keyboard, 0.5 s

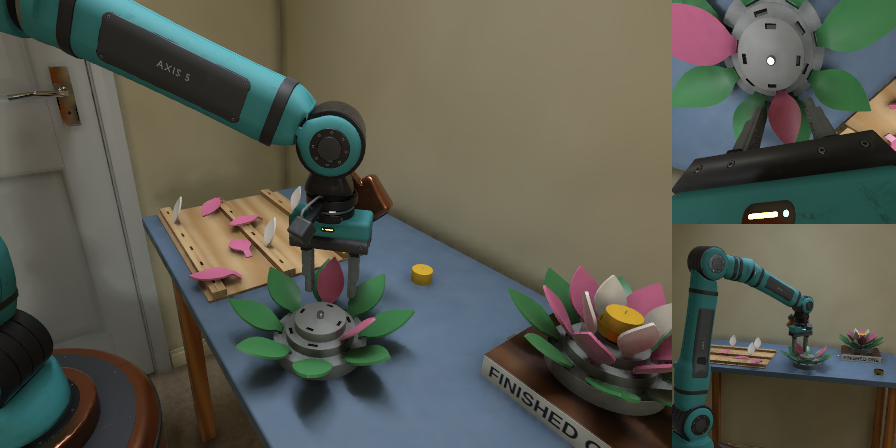R 0 341 510, 1 100 2, -98 0 20, 54. Camera 406, 1 42 91, 100 -2 0

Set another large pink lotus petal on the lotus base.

> a3 r36 w3
